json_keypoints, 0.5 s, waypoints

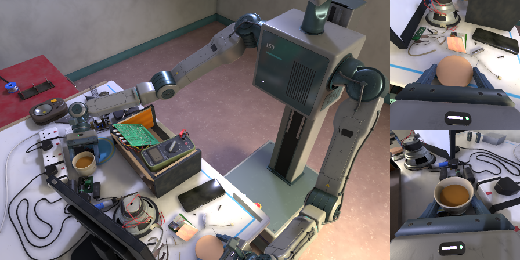R 818 -368 26, 40 77 -50, 89 -46 0, 75. L 683 192 15, 14 -81 -57, -98 -17 0, 88. Camera 960 447 928, -46 -53 -72, -75 66 -1
{"right": {"points": [769.6, -460.1, 86.0, 775.7, -345.9, 25.9, 860.2, -390.2, 26.2]}, "left": {"points": [665.7, 288.8, 83.6, 629.9, 182.4, 15.0, 735.9, 201.1, 15.1]}}

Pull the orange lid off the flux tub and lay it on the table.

{"right": {"points": [770.2, -460.1, 84.9, 765.2, -340.0, 24.9, 872.1, -396.1, 25.3]}, "left": {"points": [665.5, 288.5, 82.3, 623.2, 181.0, 13.9, 742.0, 202.0, 13.8]}}
